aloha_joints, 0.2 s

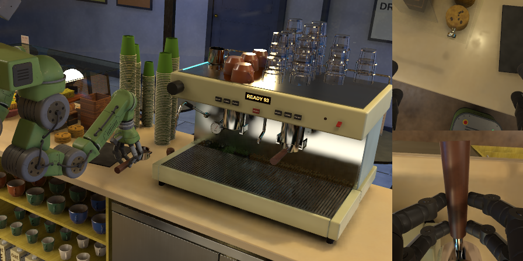R joints 3 -27 87 65 105 165 8, 468 -214 132, 12 0 -99, -7 100 -1, 17, tips 18 -16 145, 18 16 146, -18 15 146, -18 -15 146. L joints 16 -26 92 78 114 155 -157, 488 312 254, 45 13 -88, 26 -96 0, 126, tips 18 74 147, 18 -74 147, -18 -74 147, -18 74 147. Torso joints 782. Camera -868 -1275 901, 81 47 -35, 52 -85 6
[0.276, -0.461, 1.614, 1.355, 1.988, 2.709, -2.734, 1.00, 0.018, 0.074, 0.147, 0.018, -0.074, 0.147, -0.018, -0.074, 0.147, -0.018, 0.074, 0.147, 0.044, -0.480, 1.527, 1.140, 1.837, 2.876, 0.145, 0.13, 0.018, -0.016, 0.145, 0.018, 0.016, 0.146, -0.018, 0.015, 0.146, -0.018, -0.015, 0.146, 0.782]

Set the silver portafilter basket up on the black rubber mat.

[0.278, -0.462, 1.607, 1.363, 1.993, 2.706, -2.732, 1.00, 0.018, 0.074, 0.147, 0.018, -0.074, 0.147, -0.018, -0.074, 0.147, -0.018, 0.074, 0.147, -0.091, -0.383, 1.464, 1.087, 1.930, 2.769, 0.360, 0.02, 0.018, 0.010, 0.132, 0.018, -0.022, 0.122, -0.018, -0.022, 0.122, -0.018, 0.022, 0.122, 0.783]
